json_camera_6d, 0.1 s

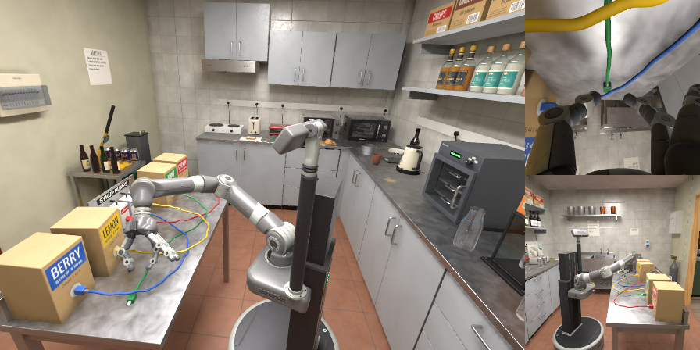R -443 324 894, 9 96 -27, 100 -7 7, 39, tips 0 -32 176, 30 123 158, 0 30 179, -30 125 157. Base. Camera 736, 4 -93 -37
{"arm": {"position": [-0.443, 0.324, 0.894], "rotation": [-0.044, 0.271, 0.961, 0.995, -0.074, 0.066], "gripper": 0.039, "thumb": [0.000, -0.032, 0.176], "index": [0.030, 0.123, 0.158], "middle": [0.000, 0.030, 0.179], "ring": [-0.030, 0.125, 0.157]}, "base": [0.000, 0.000, 0.000]}

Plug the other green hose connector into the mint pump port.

{"arm": {"position": [-0.444, 0.327, 0.894], "rotation": [-0.043, 0.271, 0.962, 0.995, -0.074, 0.065], "gripper": 0.039, "thumb": [0.000, -0.032, 0.176], "index": [0.030, 0.125, 0.157], "middle": [0.000, 0.029, 0.179], "ring": [-0.030, 0.125, 0.157]}, "base": [0.000, 0.000, 0.000]}
